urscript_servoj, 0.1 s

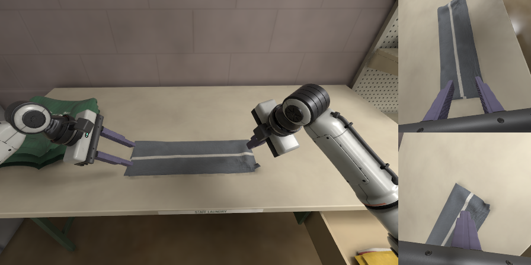R joints 46 26 -35 102 37 -95 106, 589 -164 923, 49 13 -86, -78 -37 -50, 0. L joints 43 48 -35 97 75 -73 -66, 566 214 908, 37 -48 -80, -91 -2 -42, 50. Torso joints 356. Base. Head 0 40. Camera 155 0 1335, 77 0 -64, 0 -100 0
servoj([0.8056, 0.4575, -0.6118, 1.7766, 0.6421, -1.6581, 1.8535]) # right
rq_move(255) # right
servoj([0.7460, 0.8389, -0.6124, 1.6872, 1.3166, -1.2676, -1.1505]) # left
rq_move(156) # left
set_torso([0.356])
set_base([0.000, 0.000, 0.0000])
set_head([-0.0005, 0.6966])

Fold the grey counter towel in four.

servoj([0.9116, 0.3736, -0.7291, 1.6880, 0.5505, -1.7563, 1.8538]) # right
rq_move(254) # right
servoj([0.8368, 0.7639, -0.6577, 1.5923, 1.3127, -1.3577, -1.1249]) # left
set_head([-0.0005, 0.6938])
